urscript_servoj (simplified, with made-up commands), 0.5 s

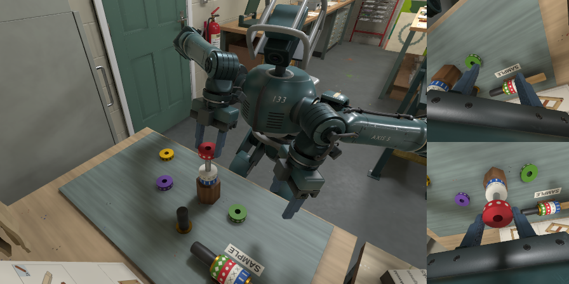R joints 134 0 -107 70 -56 86 -122, 473 55 1061, 26 2 -97, -11 99 -1, 51. L joints 134 55 -112 98 116 -91 3, 455 268 1014, 15 -11 -98, 62 79 0, 66. Torso joints 244. Base. Camera 820 386 1456, -59 -53 -62, -67 74 0
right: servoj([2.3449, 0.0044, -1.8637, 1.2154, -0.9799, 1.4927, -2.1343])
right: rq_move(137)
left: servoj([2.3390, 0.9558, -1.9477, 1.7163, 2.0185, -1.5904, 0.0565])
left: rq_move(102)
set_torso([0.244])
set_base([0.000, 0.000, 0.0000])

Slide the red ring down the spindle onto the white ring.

right: servoj([2.3167, 0.0170, -1.8791, 1.2790, -1.0081, 1.4393, -2.0972])
right: rq_move(151)
left: servoj([2.3389, 0.9549, -1.9477, 1.7153, 2.0191, -1.5910, 0.0577])
